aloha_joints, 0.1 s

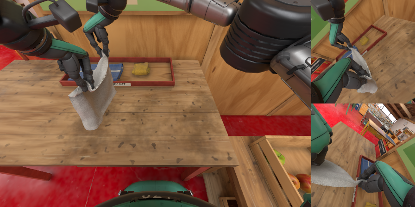R joints 107 -6 -91 49 113 -60 -23, 545 197 1088, 1 1 -100, 26 96 1, 0, tips 14 38 125, 25 50 126, 6 53 126, -10 43 56, -22 42 51. L joints 88 72 -60 137 82 -93 58, 371 198 1087, -16 0 -99, -98 8 16, 0, tips 13 -39 125, 24 -51 126, 5 -54 125, -10 -43 56, -22 -42 51. Torso joints 271. Base. Head 0 46. Camera 120 3 1319, 63 0 -78, 0 -100 0
[1.538, 1.260, -1.044, 2.390, 1.427, -1.619, 1.007, 0.00, 0.013, -0.039, 0.125, 0.024, -0.051, 0.126, 0.005, -0.054, 0.125, -0.010, -0.043, 0.056, -0.022, -0.042, 0.051, 1.860, -0.099, -1.591, 0.854, 1.978, -1.050, -0.397, 0.00, 0.014, 0.038, 0.125, 0.025, 0.050, 0.126, 0.006, 0.053, 0.126, -0.010, 0.043, 0.056, -0.022, 0.042, 0.051, 0.271, 0.000, 0.000, 0.000, 0.001, 0.800]

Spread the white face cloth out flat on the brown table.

[1.539, 1.262, -1.044, 2.393, 1.427, -1.620, 1.007, 0.00, 0.021, -0.083, 0.099, 0.016, -0.028, 0.114, 0.005, -0.034, 0.113, -0.010, -0.043, 0.056, -0.021, -0.042, 0.051, 1.860, -0.095, -1.591, 0.865, 1.975, -1.041, -0.393, 0.00, 0.021, 0.085, 0.098, 0.017, 0.028, 0.114, 0.004, 0.031, 0.112, -0.010, 0.043, 0.056, -0.021, 0.041, 0.052, 0.271, 0.000, 0.000, 0.000, 0.002, 0.800]
